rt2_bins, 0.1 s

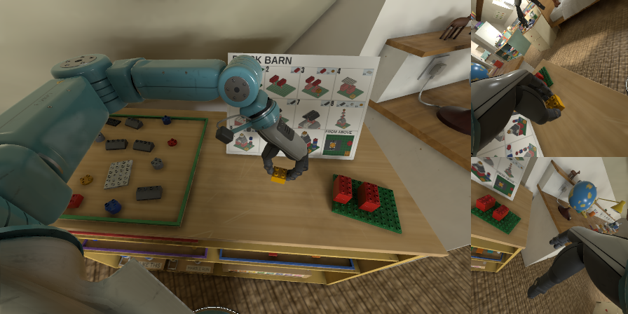R 455 -355 198, 0 0 -100, 100 0 0, 96, tips 15 -12 123, 21 106 124, 4 106 125. L 494 85 117, -1 0 -100, -24 97 0, 25, tips 15 -27 124, 20 -67 125, 4 -67 125. Base. Head 32 49. Camera 230 41 456, 56 35 -76, 53 -85 0

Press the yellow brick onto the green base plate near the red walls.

0 128 128 128 128 128 128 0 128 128 128 128 128 128 128 128 128 134 106 128 128 128 127 227 128 128 128 128 128 128 128 128 128 128 128 128 128 128
